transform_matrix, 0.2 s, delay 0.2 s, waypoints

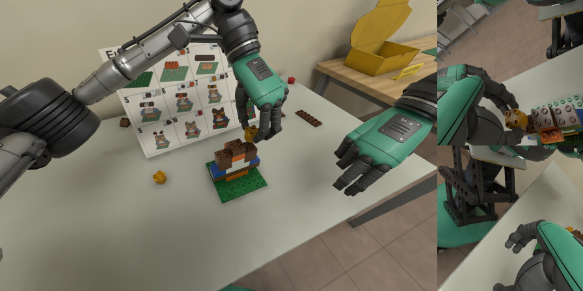R 418 -227 91, 1 0 -100, -64 77 -1, 55, tips 15 12 124, 24 81 125, 6 82 125, -10 40 66, -21 39 60. L 476 -17 152, 0 -1 -100, 72 70 -1, 24, tips 15 -27 124, 24 -67 126, 6 -66 125, -10 -43 56, -22 -42 51. Base. Head 8 30. Camera 222 12 381, 66 12 -74, 13 -99 -4
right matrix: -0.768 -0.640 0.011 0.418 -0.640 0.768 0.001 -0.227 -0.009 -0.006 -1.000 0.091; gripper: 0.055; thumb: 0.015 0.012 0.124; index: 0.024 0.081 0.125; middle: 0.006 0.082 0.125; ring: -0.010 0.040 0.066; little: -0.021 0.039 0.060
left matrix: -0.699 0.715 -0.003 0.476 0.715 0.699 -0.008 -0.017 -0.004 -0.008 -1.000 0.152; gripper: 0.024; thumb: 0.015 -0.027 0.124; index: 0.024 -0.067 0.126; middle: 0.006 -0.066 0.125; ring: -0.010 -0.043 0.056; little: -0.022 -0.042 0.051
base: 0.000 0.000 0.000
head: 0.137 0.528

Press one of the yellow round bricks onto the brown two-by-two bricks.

right matrix: -0.761 -0.649 0.010 0.418 -0.649 0.761 0.000 -0.227 -0.007 -0.006 -1.000 0.091; thumb: 0.015 0.011 0.123
left matrix: -0.700 0.714 -0.003 0.475 0.714 0.700 -0.007 -0.014 -0.003 -0.007 -1.000 0.133; gripper: 0.009; thumb: 0.016 -0.043 0.120; index: 0.023 -0.058 0.123; middle: 0.006 -0.059 0.123; little: -0.021 -0.041 0.051
head: 0.136 0.528
